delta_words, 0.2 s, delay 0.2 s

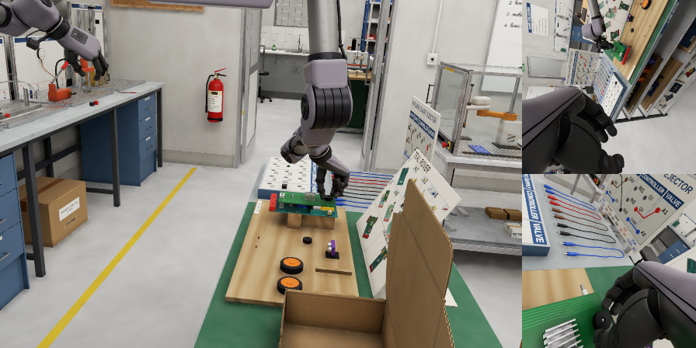R 234 482 1304, 0 100 -1, 84 0 54, 28, tips 15 26 124, 22 68 125, 5 69 125, -11 40 66, -27 38 59. L -476 166 1321, -10 76 64, -99 -11 -1, 24, tips 15 -27 124, 22 -66 125, 5 -67 125, -11 -40 66, -27 -38 59. Base. Camera 597, 2 31 95, 100 -6 0

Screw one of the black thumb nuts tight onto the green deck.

R down 6 ccw 16 tipleft 1t500499500i500500500m500500500r500500500l500500500 L right 0 open 1t500500500i500500500m500499500r500500500l500500500 B500500500
